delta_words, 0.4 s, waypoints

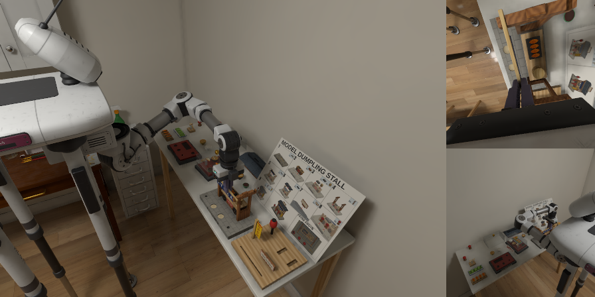R 28 704 754, 0 100 0, 87 0 50, 5. Base. Camera 862, 1 56 83, 100 -1 0

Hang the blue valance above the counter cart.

R down 1 away 1 tipaway 0 open 35
